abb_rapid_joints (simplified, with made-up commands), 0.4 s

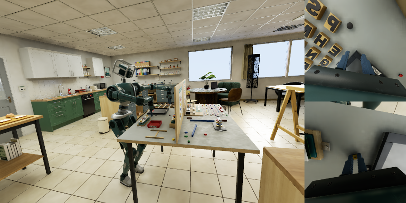R joints 75 -7 -97 94 -106 86 69, 301 124 19, 0 0 -100, -54 84 0, 14. L joints 78 84 -84 94 -92 84 -129, 399 502 92, 0 0 -100, 65 -76 0, 36. Torso joints 413. Base. Camera 1080 -1284 492, -47 87 -19, 88 46 -7
T_ROB_R: MoveAbsJ [74.9,-6.8,-97.5,93.7,-105.6,85.5,69.5], v10, fine, tool0;
T_ROB_R: g_MoveTo 14.0;
T_ROB_L: MoveAbsJ [78.5,84.0,-84.2,94.1,-91.7,84.5,-129.1], v10, fine, tool0;
T_ROB_L: g_MoveTo 35.8;
Set_torso [412.6];
Set_base [0.0,0.0,0.0];

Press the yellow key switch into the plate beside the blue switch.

T_ROB_R: MoveAbsJ [76.0,-6.7,-96.2,94.6,-104.5,86.8,70.6], v20, fine, tool0;
T_ROB_R: g_MoveTo 10.0;
T_ROB_L: MoveAbsJ [78.1,82.9,-84.2,90.4,-91.5,84.0,-131.7], v40, fine, tool0;
T_ROB_L: g_MoveTo 36.0;
Set_base [0.1,0.0,0.0];
